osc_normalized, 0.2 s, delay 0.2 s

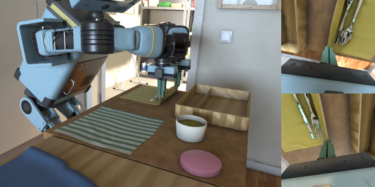R 513 -80 845, 4 0 -100, 100 -5 4, 2. L 523 139 845, 4 0 -100, -100 4 -4, 2. Base. Camera 785 -975 1129, -36 89 -29, 92 39 5

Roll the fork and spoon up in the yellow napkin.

[-0.099, 0.004, -0.026, -0.005, -0.204, 0.001, 1.00, -0.095, 0.005, -0.019, -0.010, -0.204, 0.001, 1.00, 0.000, 0.000, 0.000]
